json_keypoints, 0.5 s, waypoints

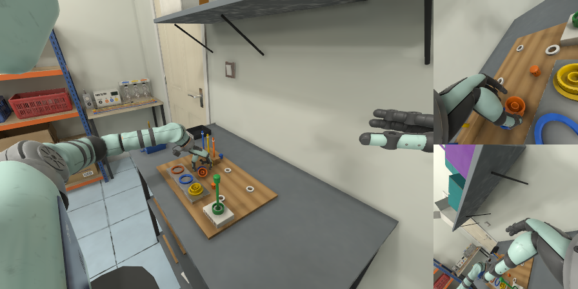R 424 -160 452, -16 99 -5, 99 15 -6, 81, tips 13 -10 103, 18 89 104, 3 90 105. L 525 383 55, -2 -3 -100, -87 49 0, 34, tips 13 -7 104, 13 -72 106, 6 -36 62. Base. Camera 147 -207 548, 54 69 -48, 78 -63 -3
{"right": {"points": [442.8, -278.7, 457.7, 374.5, -168.0, 455.0, 473.8, -152.7, 448.9], "thumb": [12.6, -10.3, 103.3], "index": [17.8, 89.0, 104.3], "middle": [3.4, 89.6, 105.3]}, "left": {"points": [527.2, 386.6, 174.6, 501.6, 396.4, 54.6, 548.9, 369.6, 54.6], "thumb": [12.6, -6.9, 104.5], "index": [12.8, -71.6, 105.5], "middle": [5.6, -36.1, 62.1]}, "base": [0.0, 0.0, 0.000]}

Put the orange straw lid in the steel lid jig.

{"right": {"points": [442.5, -278.9, 457.7, 374.2, -168.1, 455.0, 473.4, -152.8, 449.0]}, "left": {"points": [526.2, 385.6, 158.4, 512.6, 389.1, 38.5, 536.4, 375.5, 38.5], "thumb": [13.5, -25.9, 102.7], "index": [13.7, -52.8, 103.7], "middle": [5.6, -36.1, 59.1]}, "base": [0.1, -0.2, 0.000]}
